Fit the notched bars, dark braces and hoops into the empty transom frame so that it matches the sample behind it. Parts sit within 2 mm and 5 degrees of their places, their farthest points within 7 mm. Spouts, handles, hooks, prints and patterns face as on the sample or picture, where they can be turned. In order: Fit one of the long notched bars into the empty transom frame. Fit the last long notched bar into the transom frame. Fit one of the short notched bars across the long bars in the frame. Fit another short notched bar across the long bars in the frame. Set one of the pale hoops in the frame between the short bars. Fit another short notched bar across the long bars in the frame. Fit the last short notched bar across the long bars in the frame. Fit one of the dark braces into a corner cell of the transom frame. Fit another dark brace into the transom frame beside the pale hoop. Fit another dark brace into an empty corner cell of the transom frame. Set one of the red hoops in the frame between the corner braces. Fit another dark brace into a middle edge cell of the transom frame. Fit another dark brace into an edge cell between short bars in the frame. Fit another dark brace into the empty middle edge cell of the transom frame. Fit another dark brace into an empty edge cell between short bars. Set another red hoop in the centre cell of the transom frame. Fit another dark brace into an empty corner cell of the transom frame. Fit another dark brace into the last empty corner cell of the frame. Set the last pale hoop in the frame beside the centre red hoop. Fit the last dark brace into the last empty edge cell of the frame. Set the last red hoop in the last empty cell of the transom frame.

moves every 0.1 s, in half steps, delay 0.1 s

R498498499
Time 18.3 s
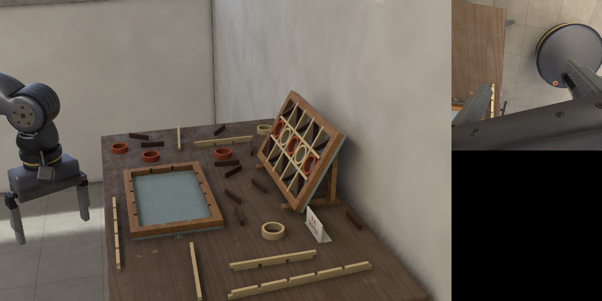C523 R421625468500600500422500437110e346528476

R498494499
R498480501e500482500
R498464501e500464500
R498452499e498456501
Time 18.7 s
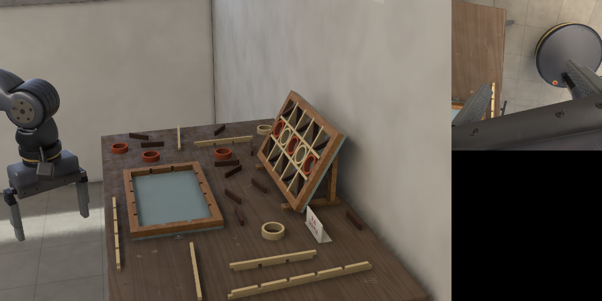C523 R421622468500600500422500437110e346527476

R498450499e496458501
R498452499e498458501
R498458501e500458500
R498460499e502458499
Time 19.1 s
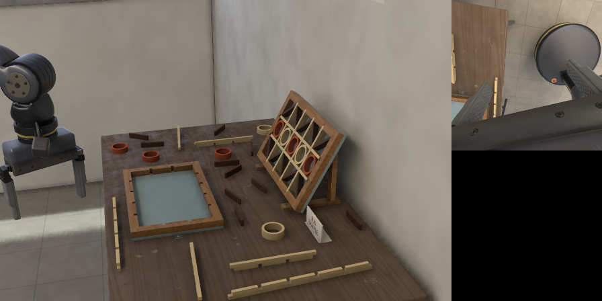C523 R421611468500600500422500437110e346517476

R498466499e504460499
R498480499e506470498
hold
hold
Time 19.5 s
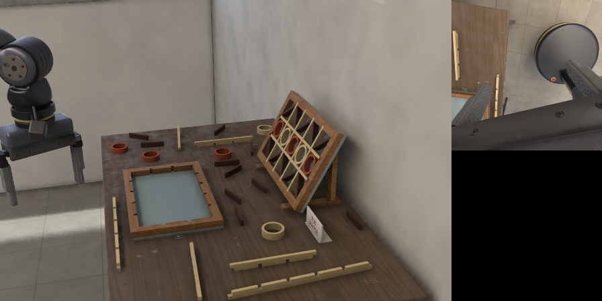C523 R421606468500600500422500437110e346509476

hold
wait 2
B500500502
B502502509
B504504518
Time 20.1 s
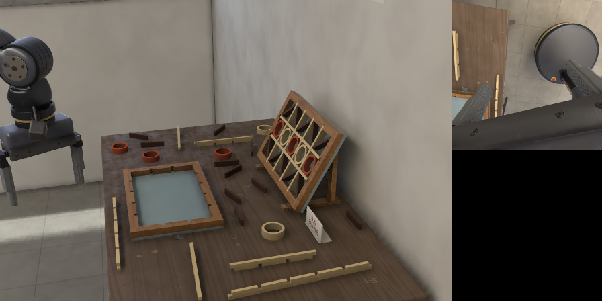C523 R421606468500600500422500437110e346508476

R500500500 B505506527
B506507536
B508509543
B510511551
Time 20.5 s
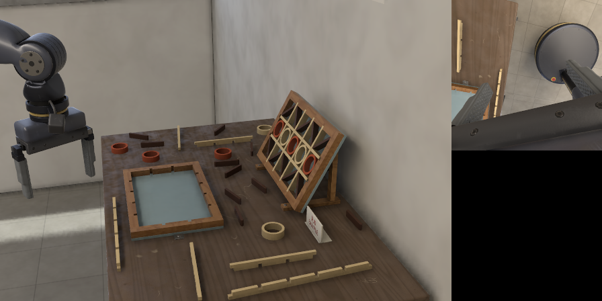C523 R425606476500600500427500431110e351509478

B511512557
B512513563
B513515569
B513516572
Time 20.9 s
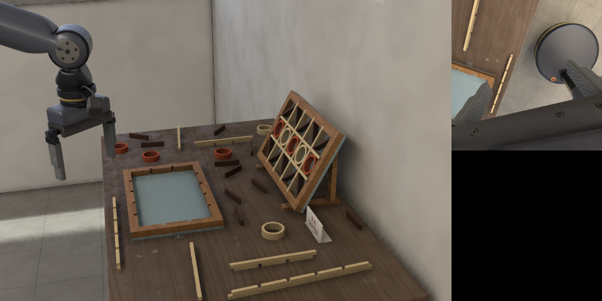C523 R433606496500600500440500420110e359509485

B513517576
B514517580
B515517581
B515517581
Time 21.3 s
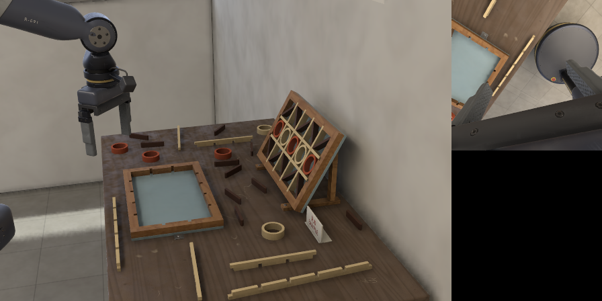C523 R438606525500600500460500408110e368509497

B515518581
B514518580
B513517577
B513516574
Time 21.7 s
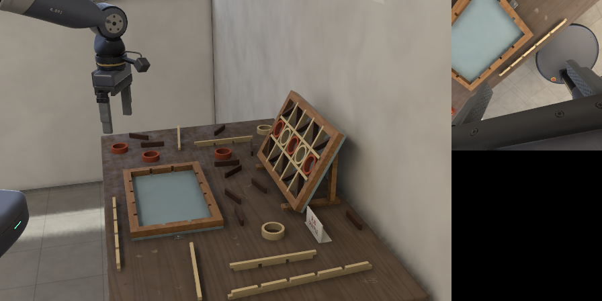C523 R436606555500600500484500401110e375509511

B513515570
B512513563
B510512556
B509511551
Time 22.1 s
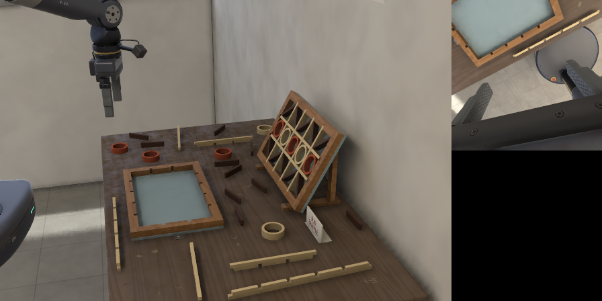C523 R428606580500600500505500400110e378509524

B508509544
B507507535
B505505527
B504504518
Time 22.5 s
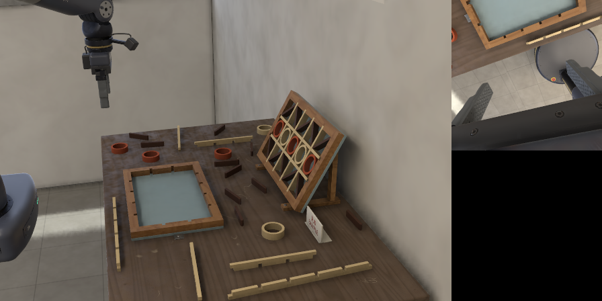C523 R420606595500600500519500402110e378508533

B502502509
hold
hold
hold
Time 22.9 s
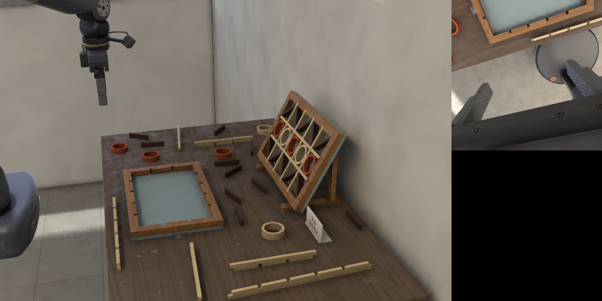C523 R418606598500600500522500403110e378508535

hold
R505510480500508500460
R507524460500520500460
R512546447500534500460
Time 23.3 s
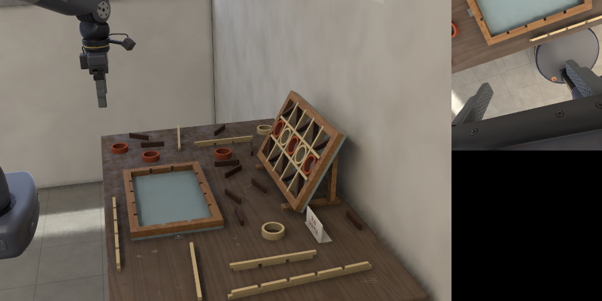C523 R418607596500600500518500402104e378508535

R514568440500546500460
R512580440500554500460
R510578447502556499460
R511578451500558500460
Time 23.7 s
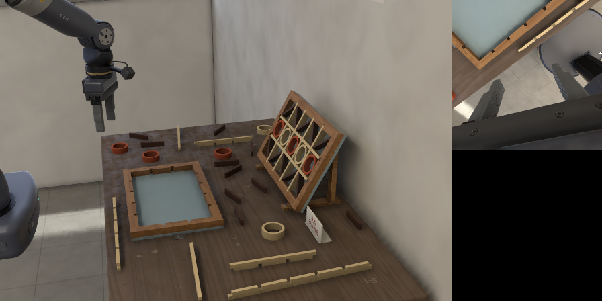C523 R421623584500600500482500402068e381509534

R510574454500556500460
R508574456499556498467
R510576456499558498500
R510574456500558500500
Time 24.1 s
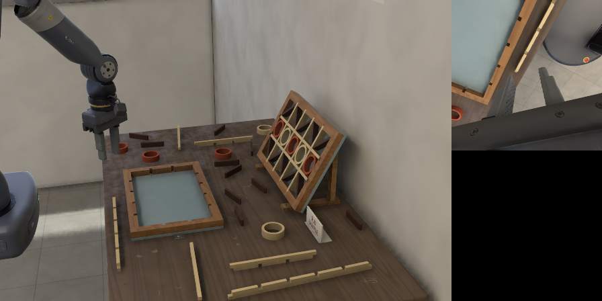C523 R424639574500600500442500418032e388512539

R509578452500558500500
R511580449500556500500
R512580447500556500500
R510570447499548498500
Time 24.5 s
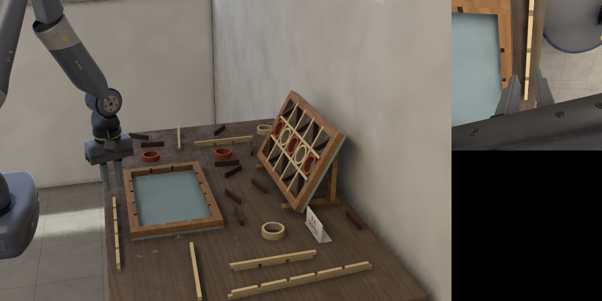C523 R426657564499600500413500451022e401519544

R509560450499540498500
R507544460500528500500
R506526471500516500500
R502512485
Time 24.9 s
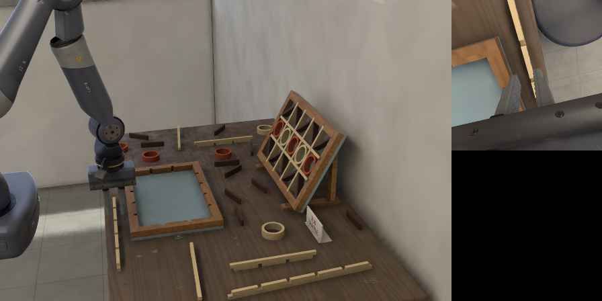C523 R428669555499600500403499476022e414528546

hold
hold
hold
R499498498
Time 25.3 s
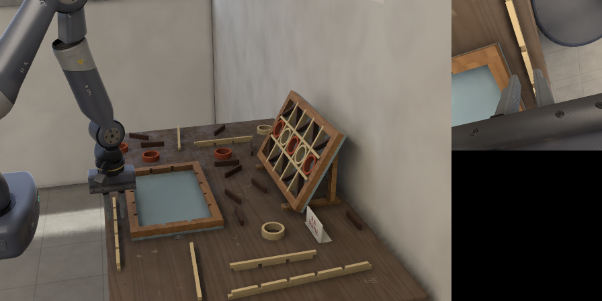C523 R429670554500600500403500477022e416529545

hold
R499498496
hold
R499498498
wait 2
R495516497501502498500
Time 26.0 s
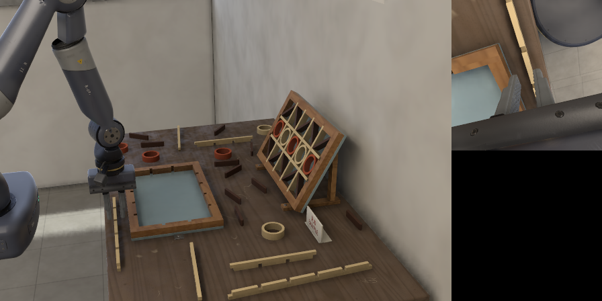C523 R429670554500600500403500477022e416529545

R492534494
R494540493
R497534497
R498526499
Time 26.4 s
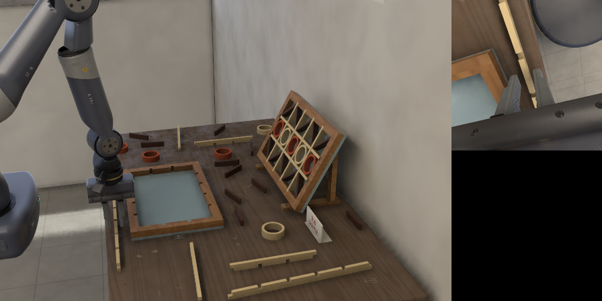C523 R428677553501600501403501478022e420533548

R499514498
R499506498
hold
hold
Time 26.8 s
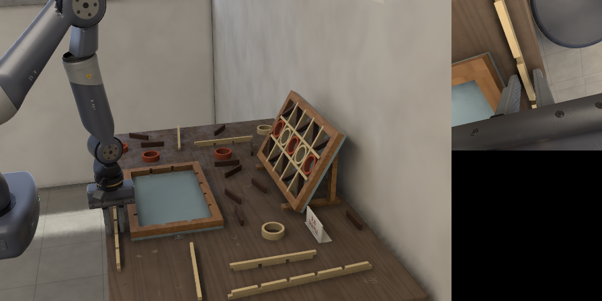C523 R428680553501600501403501478022e423537549

hold
R499498498500502500478
hold
R500500500500500500500
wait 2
